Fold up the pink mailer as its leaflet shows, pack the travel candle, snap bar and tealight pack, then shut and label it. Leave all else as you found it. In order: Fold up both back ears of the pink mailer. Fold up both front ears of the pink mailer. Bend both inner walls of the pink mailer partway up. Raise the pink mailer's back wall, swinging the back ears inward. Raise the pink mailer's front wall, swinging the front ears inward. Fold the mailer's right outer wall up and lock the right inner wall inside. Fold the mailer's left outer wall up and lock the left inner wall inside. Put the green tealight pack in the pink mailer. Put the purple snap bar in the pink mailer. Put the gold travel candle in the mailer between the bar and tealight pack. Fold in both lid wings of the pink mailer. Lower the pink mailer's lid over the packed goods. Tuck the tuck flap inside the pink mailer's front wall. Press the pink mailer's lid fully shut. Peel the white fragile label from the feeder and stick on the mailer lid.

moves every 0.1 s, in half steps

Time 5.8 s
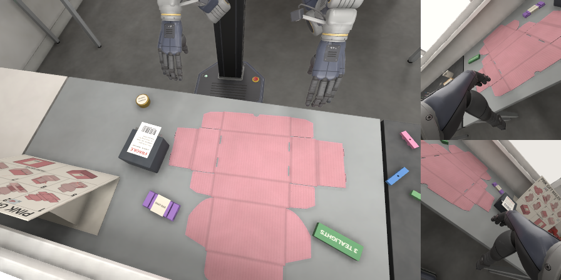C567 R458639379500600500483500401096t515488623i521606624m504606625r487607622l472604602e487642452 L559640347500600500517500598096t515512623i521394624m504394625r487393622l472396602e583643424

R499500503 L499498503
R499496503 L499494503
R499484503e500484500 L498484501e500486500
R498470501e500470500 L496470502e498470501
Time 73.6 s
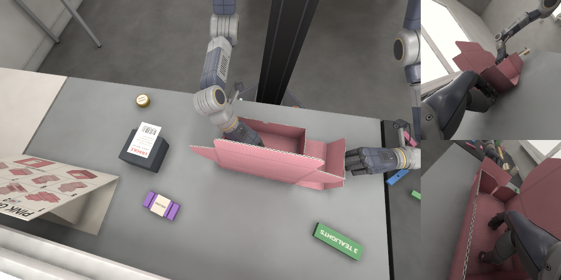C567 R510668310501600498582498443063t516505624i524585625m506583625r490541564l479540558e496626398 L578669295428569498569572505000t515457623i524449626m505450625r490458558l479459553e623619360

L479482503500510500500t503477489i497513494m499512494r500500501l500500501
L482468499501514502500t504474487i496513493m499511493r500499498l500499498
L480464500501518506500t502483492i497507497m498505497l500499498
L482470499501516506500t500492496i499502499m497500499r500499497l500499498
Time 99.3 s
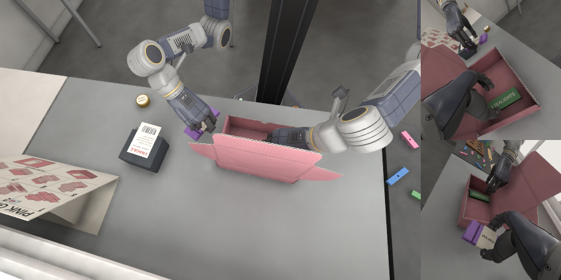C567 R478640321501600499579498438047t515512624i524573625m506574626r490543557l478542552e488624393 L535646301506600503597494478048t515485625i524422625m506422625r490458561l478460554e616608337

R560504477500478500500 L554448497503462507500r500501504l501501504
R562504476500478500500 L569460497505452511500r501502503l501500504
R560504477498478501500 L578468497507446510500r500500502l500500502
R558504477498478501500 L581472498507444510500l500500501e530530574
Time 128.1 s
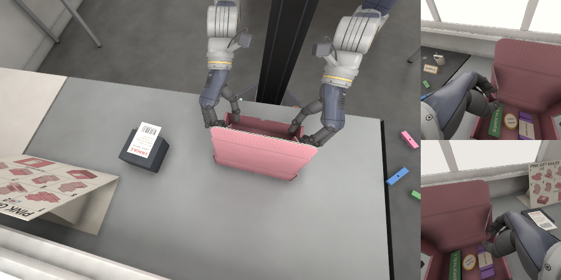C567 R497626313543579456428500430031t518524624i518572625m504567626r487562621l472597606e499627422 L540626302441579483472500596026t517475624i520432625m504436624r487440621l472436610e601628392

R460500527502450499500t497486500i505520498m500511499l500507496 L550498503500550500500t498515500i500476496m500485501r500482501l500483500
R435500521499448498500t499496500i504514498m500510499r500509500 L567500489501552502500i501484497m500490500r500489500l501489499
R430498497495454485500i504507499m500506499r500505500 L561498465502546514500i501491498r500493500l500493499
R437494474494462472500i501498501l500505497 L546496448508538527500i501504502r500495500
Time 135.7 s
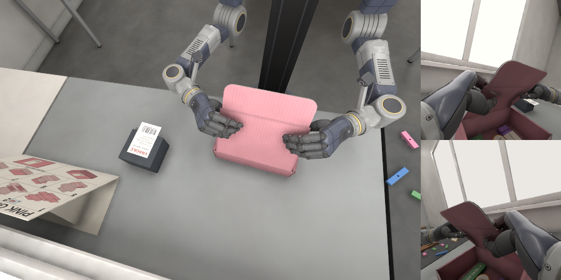C567 R502627312586538465491444417005t518533623i523554625m507552624r492549617l473555612e500628413 L534628302408537513533555576003t516462623i519444624m505444625r487445621l472446609e600628389

R506542526465500510500i500496498l501499499 L500540529464502508500
R508548532457500511500i500497498 L501546535457502511500r501504499l501502499
R506538526467500509500i500498499l501498499 L500536529467500509500
Ri500499499l502496498
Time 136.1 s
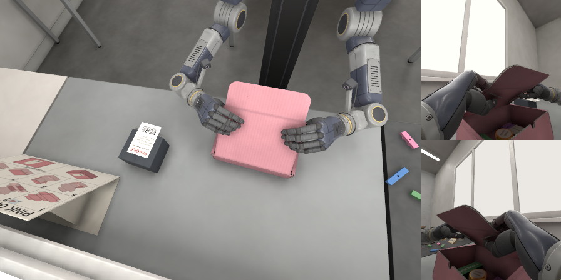C567 R503634317583533455497423437006t517532623i523554624m507552624r492550617l474554611e501628417 L535635308406533503529577558003t515463623i519445623m505445625r488444621l472446609e598628393

R503510501499500498500t500526489i501499499r498487493 L496506502498500501500
Rl501497498
hold
Lt500477490i501512495m500511494
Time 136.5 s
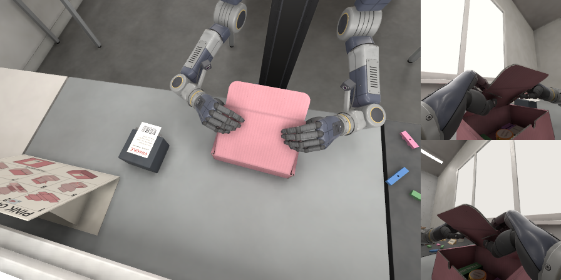C567 R503635317583532454497421438006t517532623i525554624m507552624r492550617l476550608e501628417 L535635308405532502528578556003t515463623i519445623m505445625r488445621l472446609e598627393

R503506501 L496504502t500489496i501505498m500505498r500502499l500501500
R503506503 L497502503t500501500i499500500m500499500r500499500l500499500
R503504503 L498500505t500501500i499498500m500498500r500498500l500498500
R504504505 L500498504t500502500i499497500m500497500r500497500
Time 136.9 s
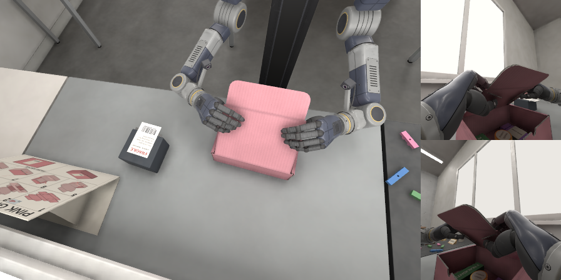C567 R503634318583533454497422438006t517532623i525554624m507552624r492550617l476550608e501628418 L535635309405532503528577557008t515466623i519443624m505443625r488443621l472445609e598627394

L523496498t500503500i500496500m500496500r500496500l500496500
R503504503 L557494489t500505500i500493501m500493500r500492500l500490500
L577492484t500504500i501494501m499494500
L578492483501500497500i501497501l500493500
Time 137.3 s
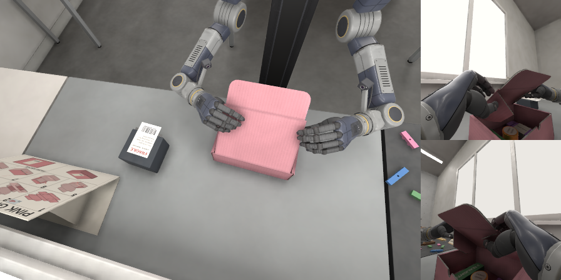C567 R503634318583532454497422438006t517532623i525554624m507552624r492550617l476550608e501628418 L547634306406533503528577557020t515471624i520436625m505436625r488435621l472435609e598628392

L557484485505496487500t500501501i501499501
L532470487512488470500t500500501l500498500
L510460489517482457500i501500500
L498456490519478451500t500499500
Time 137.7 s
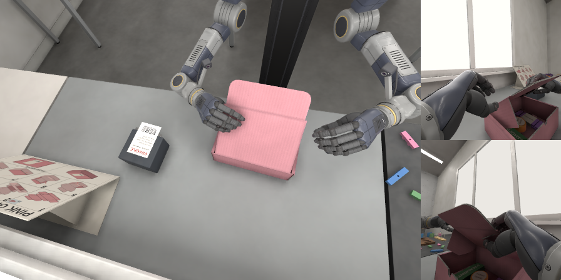C567 R503634318583532454497422438006t517532623i525554624m507552624r492550617l476550608e501628418 L554628303417555498540562567021t515472625i521436625m504435625r487435621l472433609e596627393

L490454493520478449500
L485452496519478447500
L477456502514480449500
L468464513508484455500
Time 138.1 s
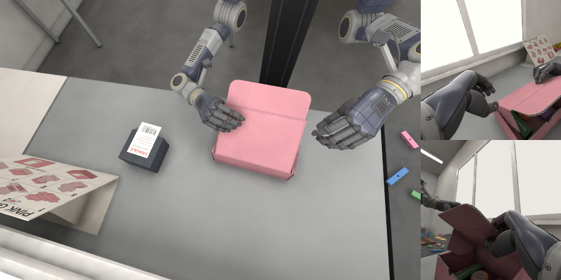C567 R503634318583532454497422438006t517532623i525554624m507552624r492550617l476550608e501628418 L550620302444583496548536580021t515471625i521436625m504435625r487435621l472433609e599628390

L456472525502490462500
L444478537497496466500
L434482548496498467500
L424484555493500466500e516494431
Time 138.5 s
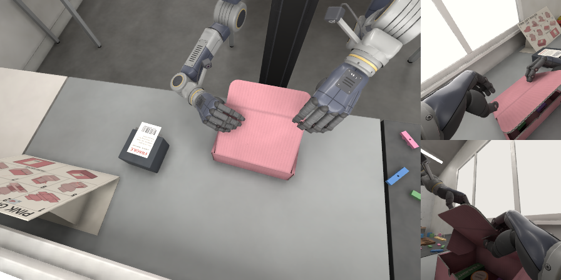C567 R503634318583532454497422438006t517532623i525554624m507552624r492550617l476550608e501628418 L538615311468594492553525581021t515471625i521436625m504435625r487435621l472433609e603628381

L420484559492502468500e506486404
L420486559492502468500
L420492561494502477500
L422498560496502486500
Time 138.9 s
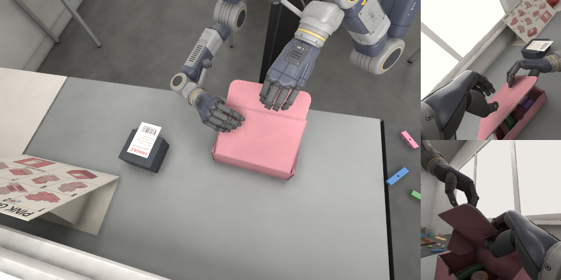C567 R503634318583532454497422438006t517532623i525554624m507552624r492550617l476550608e501628418 L521613324488598487559518579021t515471624i521436625m504435625r487435621l472433609e599623359

L423504562497500495500
L425508561499500498500
L448506544
L480502518
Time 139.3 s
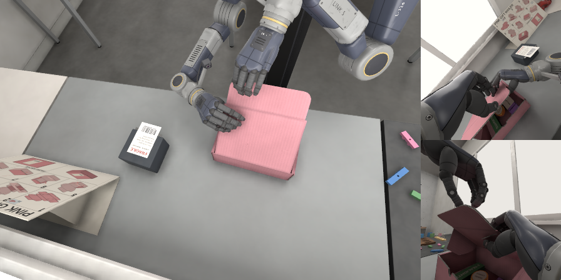C567 R503634318583532454497422438006t517532623i525554624m507552624r492550617l476550608e501628418 L508614335490598486559517579020t515471624i521436625m504435625r488435621l472433609e588619352

hold
L503500501
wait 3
L503500501t501501500
hold
hold
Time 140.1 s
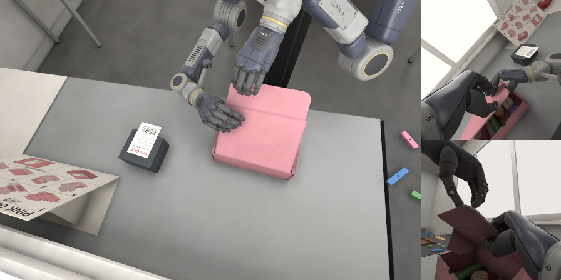C567 R503634318583532454497422438006t517532623i525554624m507552624r492550617l476550608e501628418 L508614335489598486559517579020t515470624i521436625m504435625r488435621l472433609e588619352

L503506503t500500501i500501500m500501500r500501500l500502500
L505512506t500496500i500504500m500505500r500504500l500505500
L506512508500502500500r500504500l500505500
L506516508498502501500t500496500i500504500m500505500r500504500l500505500
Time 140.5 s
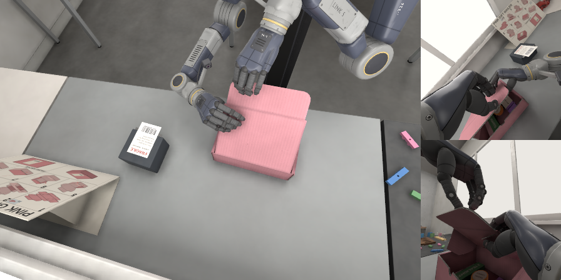C567 R503634318583533455497422438006t517532623i525554624m507552624r492550617l476550608e501628418 L508616336489598486560517578013t515466624i521439625m504439625r487438621l472437609e589620354

L508528516490500507500t500497500i500504500m500505500r500504500l500505500
L511540528482500513500i500504500m500505500r500504500l500505500
Rl503494497 L511544528481500516500t500499501i500504500m500505500r500505500l500505500
Rm499491495l503493496 L507542521483500515500t500500501i500505500m500505500r500505500l500505500
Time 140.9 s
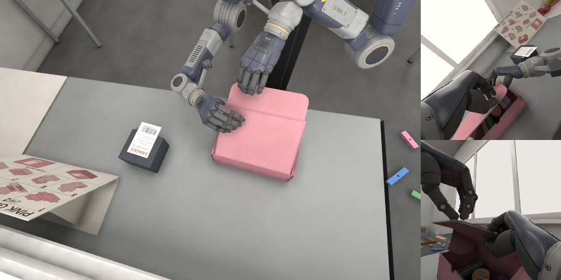C567 R504635318583533455497422437007t516530623i524553623m506551624r491549617l476549608e501628418 L510623339481595476558530576000t515459623i521443625m504445625r487443621l472443609e600627372

Rt502529488 L504544514481500516500t500501501i500505500m500505500r500505500l500504500
Rr498489494l502496498 L500550504479500516500t501500501i500505500r500505500
L500552500476500515500t501499501r500503500
Rt503529488 L501550493476500515500t501499501i500502500
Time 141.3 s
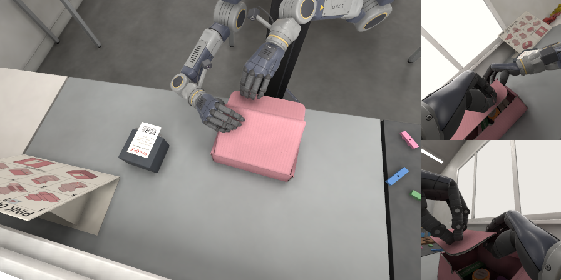C567 R503635318583533455497422438007t516530623i524553623m507550624r492549617l477547607e501628418 L510632340471588462553548570000t514459624i521448626m504449625r487449622l472447609e608624407

R501498502 L499546489476500515500t502492497i499507498m500503499
L497542484477500517500t503479490i499513494m500506497
L496538482479500516500t504472486i498517492m500507496
L495536480483500515500t505470484i498518491m500508496
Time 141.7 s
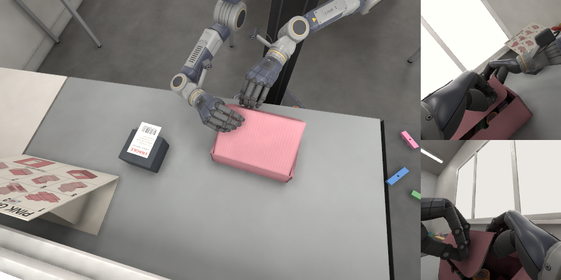C567 R503635318583533455497422438007t516530623i524553623m507550624r491549617l477547607e501628418 L509639336461576448546565560000t514455623i523450625m504451624r488451620l472447609e610620417

L496526482487502510500m501508496
L497512488492502506500
Lt505477488i498516492m501507496
Lt503485493i500512495m500504498
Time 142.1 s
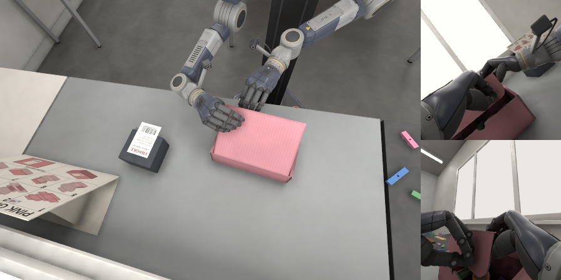C567 R503635318583533455497422438006t516530623i524553623m507550624r491549617l477547607e501628418 L508642334457570444543571555000t514453622i522449625m504451625r488452620l472447609e611621413

L501502497t502494497i499506498m500502500
R503504505500502500500 L503506497t500503500i498500500m500499501
R504510509496502502500 L503514497501502502500t500504500i498500500
R505512511493500503500 L505522496502504499500i500501500
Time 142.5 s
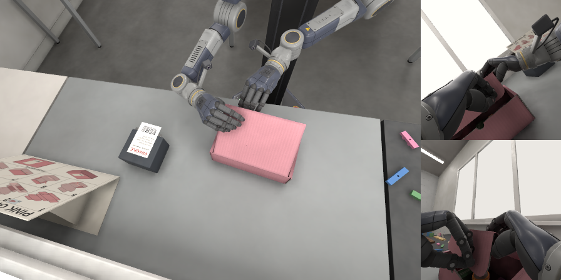C567 R503635318582532453497420440006t516530623i524553623m507551624r491549617l477547607e501628418 L508643334456570444543571555000t514456622i522449626m503451625r488451620l472447609e612621412

R505514511490500502500 L505524496502506499500i500501500
R503516512488500503500 L505520497
R504520514486500504500 L504512500
R505524515483502506500 L503506501501500497500
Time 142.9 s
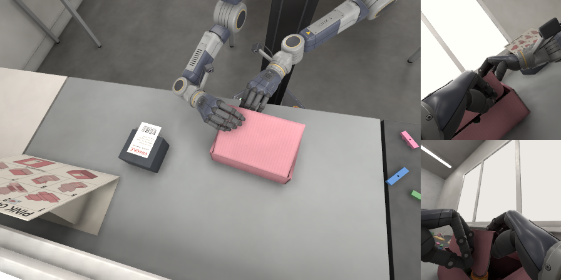C567 R504638320581530450500414449006t517531623i525553623m507551624r492549617l477546607e501628417 L509647334455571446545571555000t514457622i522449626m503451625r488452620l472447609e613621412

R505526515483500506500 L503502503503500497500
R506522513489500505500 L509492505505502496500
R504516509496500502500i500498499 L515480504505504496500
L519472502505506496500
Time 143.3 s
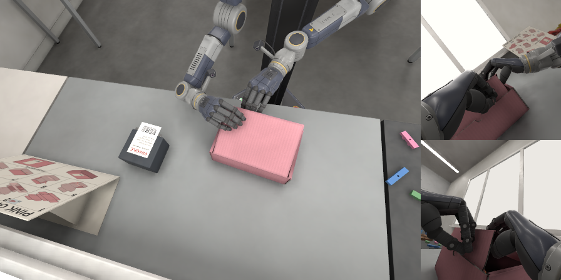C567 R504641321580527446504409459006t517532623i525553624m507551624r492549617l477546607e501628416 L511646335456574448548568556000t514457622i522449626m503451625r488451621l472447609e612619417

L521470501505508496500i499501499e485478544
Ri500499499 L518468496504508498500e511496504
L515470491501508497500e535514462
L512474488503508497500e543518445
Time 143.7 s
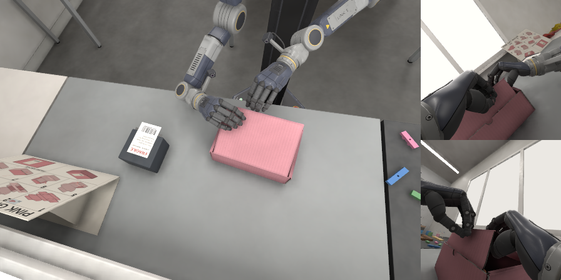C567 R504641321580527446504409459006t517532623i525553623m507551624r492549617l477547607e501628415 L514640334455576453553565555000t514457622i522449625m503450625r488449621l472447609e614618419

L511474486505508496500i500502500e534514449
L511472486503506497500e524510458
L516472477505508496500e521514450
L517470461507512492500m500501499e513518437
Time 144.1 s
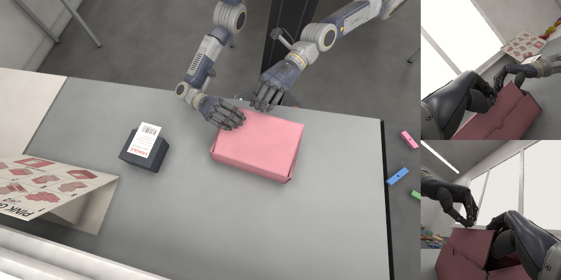C567 R504641321580527446504409459006t517532623i525553623m507551624r492549617l477547607e501628416 L517634330455579458558562554000t514457622i522449626m503450625r488449621l472447609e620621408

L512478450510512489500
L503500441512510488500
L500520452509506491500m501500500
Ri500499499 L502530481505504496500
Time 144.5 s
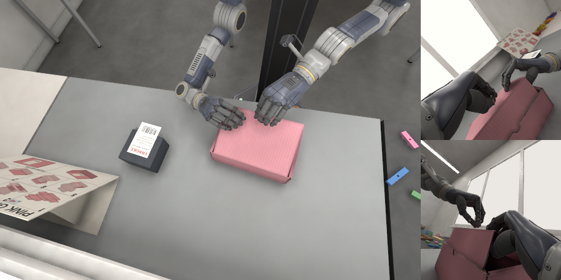C567 R504641321580527446504409459006t517532623i525553623m507551624r492549617l477547607e501628416 L518633319459585467566553553000t514457622i522449626m503450625r487449621l472447609e615625397

L505528502
Lt500499500
Ri501499499 L502506504t501496499i499504498m500502499
Lt502484493i499510495m500505497
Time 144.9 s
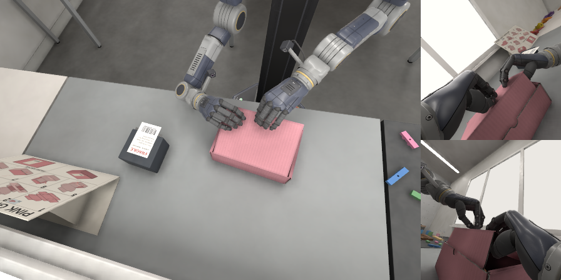C567 R505641321580528446504409459006t517531623i526553622m507551624r492549617l478547607e501628416 L519637319459585468567552553000t514456622i522449626m504450625r487449621l472447609e616625397

Lt504474486i498516492m501509495
Rt497498500i501506500m501507500r501509502l498512504 Lt503481491i498512495m501507497
Rt496496500i500507500r501508501 Lt502491496i500507498m500504499
Rt496494501i499507500m501507500r501508501l498512503 Lt501500499i503503499m499502499
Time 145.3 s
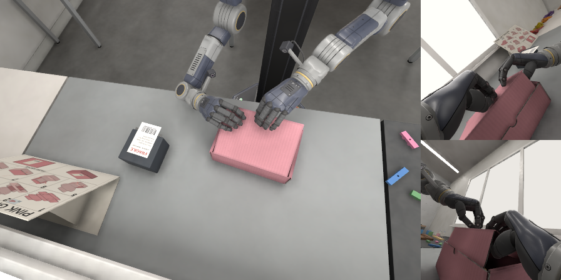C567 R505642321580528447504409458012t515530623i527558622m508556624r492555618l476556610e501628416 L519637319459586468567552553000t514453621i523450626m504450626r487449621l472447609e616625397

Rt498494501i499507500m501507500r501509501l500510501 Lt501501500i499503499m500503499r500502500l500501500
Rt500498501i501508501m501509501r501510502l500509501 Lt502492497i498507497m501504498r500500501
Rt502504500i503509501m501510502r501511502l499509500 Lt503485494i498511495m501505497r500499500l501500500
Rt503510498i503509501m501509502r501509501l498507500 Lt503482492i498513494m501506496r500499500
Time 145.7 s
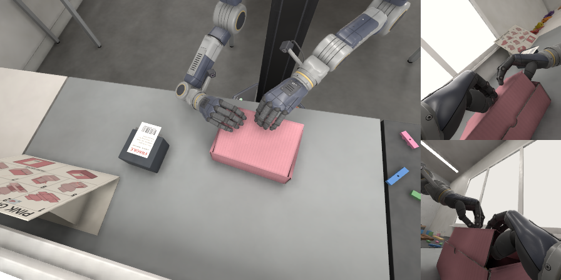C567 R505642321580528447503410457027t514525624i528567622m509567625r493567620l475567611e501628416 L519637319459586468567552553000t514453621i523451625m504450625r487450622l472448609e616625397

Rt504513497 Li497512495m501508497r500502500l500501500
Rt504511497 Lt502490496i496507497m500507497r500504500l500504500
Rt502508497 Lt501497499i496503499m500506498
Rt501504498 Lt502501501i497501499m500504498
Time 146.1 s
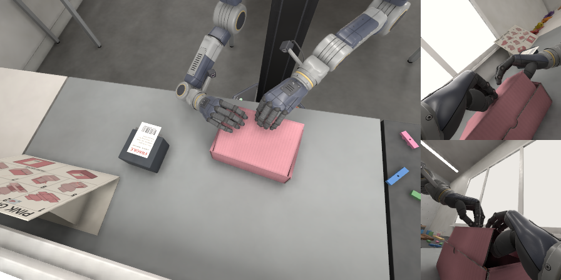C567 R505642321580528447503410457024t517534622i530573623m510572626r494572620l474572611e501628416 L519637319459585468567552553000t513451621i523452625m503450626r487452622l473450609e616625397

Rt500501498 Lt502501501i498502499
Rt500499498
R488498508t499498498
R465496519t499501498
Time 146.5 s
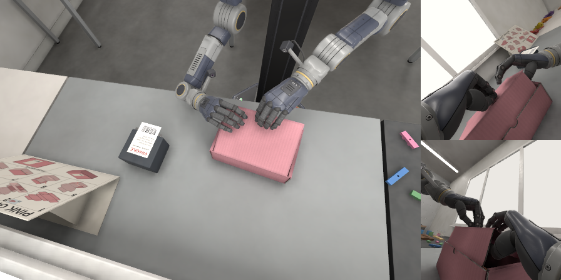C567 R504642322580528447503410458026t517532621i530573623m510572626r494572620l474572611e501628416 L519637319459585468567552553000t513452621i522451625m503450626r487453622l473451609e616625397

R445496528t500504498
R438496529t501508498
R438494529t501508498
R438494529t501507499
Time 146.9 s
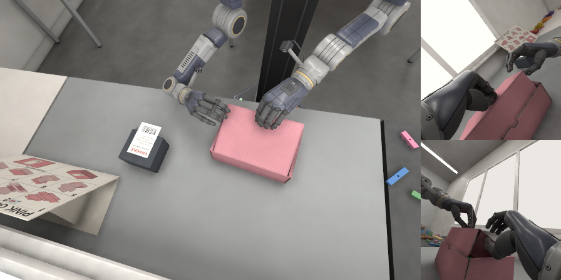C567 R491641328580528447503409458020t517537619i530573623m510572626r494572620l474572611e500628411 L519637319459585468567552553000t513452621i522451625m503450626r487453622l473451609e616625397

R452496525i497500501m498500499r498500501l499502499
R477498513i495499502m496500500r496501501l499503499
Rr496501501l499503499
Ri495499501m497501500r496501500
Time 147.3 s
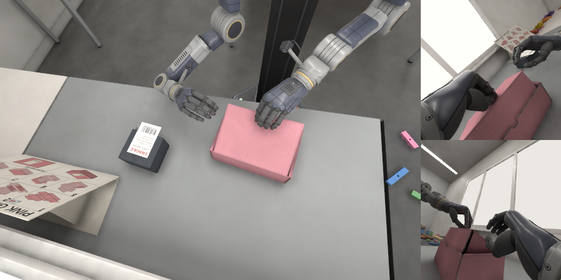C567 R484640331580528447503410457017t518541618i525573625m506572626r491573621l473574610e499628408 L519637319459585468567552553000t513452621i522451625m503450626r487453622l473451609e616625397

hold
Rr498500500l500500499
R501498502501500502500m499500500
R495494504511504504500 L502506504
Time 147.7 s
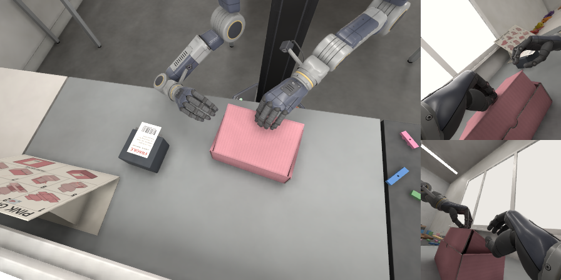C567 R484640331580528447504410457017t518541618i522572625m504573625r488573621l473575609e499628408 L519637319459585468567552553000t513452621i522451625m503450626r487453622l473451609e616625397

R488490508521508508500 L505512506500502500500
R485488509527508510500 L506518508499504498500
R485488509529508511500 L504518509500504500500
R485490507529510511500 L502518508
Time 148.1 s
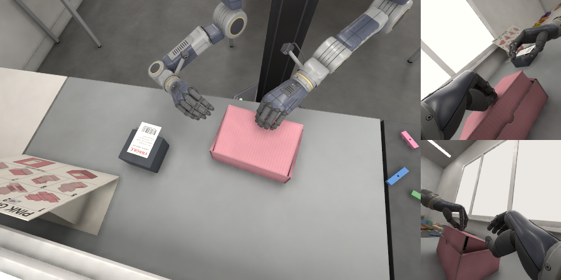C567 R481639333575543450506420441017t518541618i522572625m504573625r487573621l473575609e501628413 L520640321459586469568552552000t513452621i522451625m503450626r487453622l473451609e618624398

R485490507529510511500i499500501 L498518510
R485488507528508509500 L496518511
R485488509528508509500i499500500 L493518510
R484490508529510511500 L493518508
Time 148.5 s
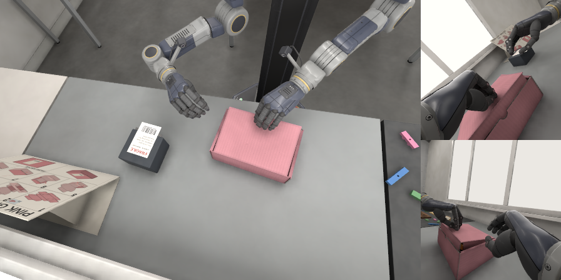C567 R477637334568559456507436424017t518541618i521572626m504573625r487573621l473575609e502628415 L519644322458586469568552552000t513452621i522451625m503450626r487453622l473451609e619624399

R485490507527510512500 L494518505i499503499m501502498r500498500l500499500
R485488507527508510500 L494518505m501504498l500497500
R485488507528508509500 L494516505i499504499r500501500l499500500
R485490507529508511500 L495516504
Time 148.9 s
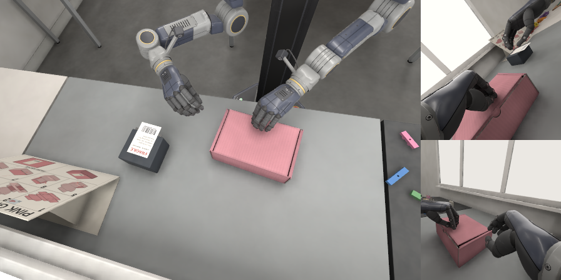C567 R473636336560572466505454411017t518541618i521572625m504573625r487573621l473575609e502628415 L517648323459586469568552552000t513452621i522450625m503449626r487452622l473450609e619624399

R485490507529508511500 L499512503r500501500
R485490507527508510500 L501510502
R485490507527508510500 Lt503499500i499503498m501502498r500496500l501496500
R491494504519506507500 L502482504t503498500i499504498m501504498r500498500l501497500
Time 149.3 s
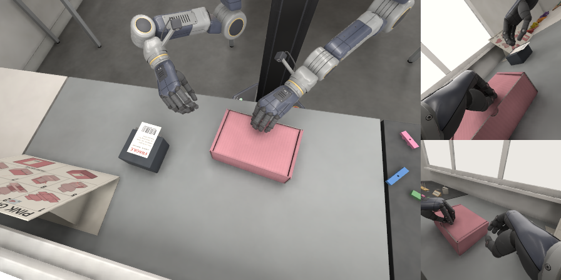C567 R470634338553583479502475403017t518541618i521572625m504573625r487573621l473575609e500628410 L517650323458585469568552551000t512453622i521451625m503449626r487452622l472450609e619624399

R496496502 L503452501t503500501i499503499m501504499r500501500l500501500
L517432490t503502501i499502499m501502498r500498500l500499500
L533438480t502504501i500501500m500502499r500498500
L527462487t502504501m500501499
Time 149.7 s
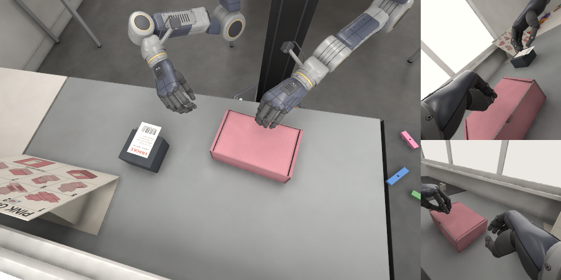C567 R469634338552584481501478403017t518541618i521572625m504573625r487573621l473575609e499628409 L520638321459586469568552552000t512453622i521451625m504448626r487450622l473448609e618624399

L512486497t502503500i501500500
Lm500501499
L500500500
Lt501503501i500499501
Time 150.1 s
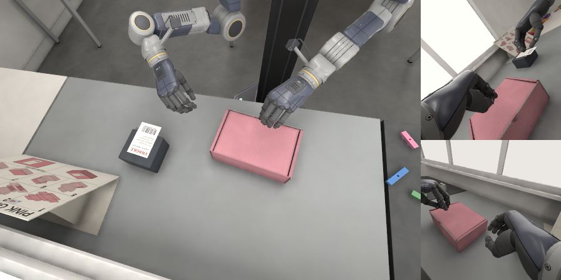C567 R469634338551584481501478403017t518541618i521572625m504573625r487573621l473575609e499628409 L522637320458586469568552552000t512454621i522451625m503449626r487449622l473447609e618624399

Li501501500
Lt510500500i503486503m499496502r500499500
Lt532488493i505457503m498475507r498486504l498496501
Lt545474480i506429490m496438504r496456504l490477502
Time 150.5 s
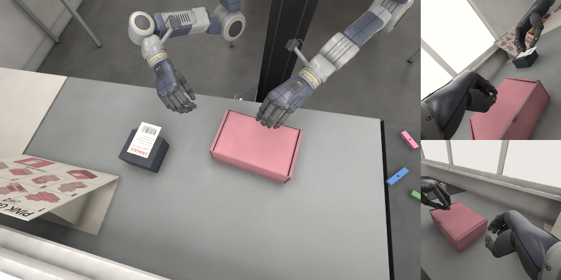C567 R469634338552584481501477403017t518541618i521572625m504573625r487573621l473575609e499628409 L522637320458586469568552552000t526452621i526433629m502441629r487445623l472446609e618624399

Lt537460466i506428473m500418485r495430491l486454494
Lt511456460i501450470m503429470r498430477l490445481
Lt498468469i498474477m504463476r500455477l494459478
Lt494482483i497490490l498477483
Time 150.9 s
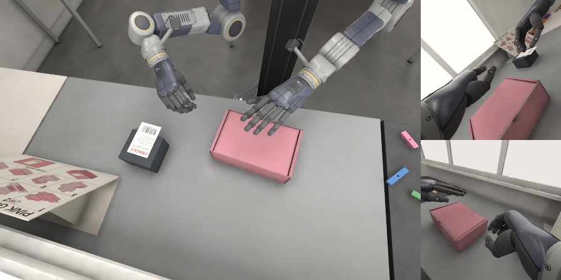C567 R469634338552584481501477403017t518541618i521572625m504573625r487573621l473575609e499628409 L522637320458586469568552552032t559403578i529361602m503352608r483365607l458388595e618624399

Lt497494495i498496495m501495494r500492492l502490491
Rt500500499 Lm500496495r499495494l503495495
Rt499496502i500504501m500497498r500499500 Lt497499501i500499499m500497497
Rt498482507i498512502m501483488r500491497l500495500 Lt498498501i500498497
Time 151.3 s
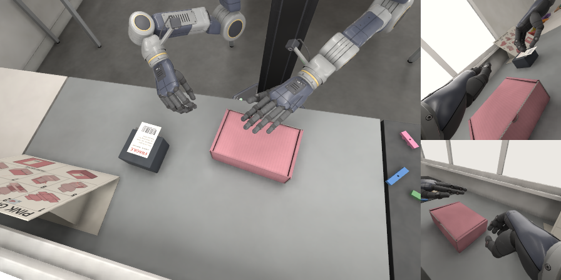C567 R469634338552584481501477403018t518540618i521573626m504572625r487573621l473575609e499628409 L522637320458586469568552552029t555397573i527359600m504347602r482356598l460378586e618624399

Rt498467508i496523501m501475472r502472478l503480492 Lt498499502r500499499
Rt498460503i495524498m502477457r502468457l507465472 Lt501500500i500499499m501500499
Rt499467499i496519496m501489464r499480454l505472456 Li500499499m501499498
Rt500480497i498510497m501497484r501496470l502488462 Lm500500499
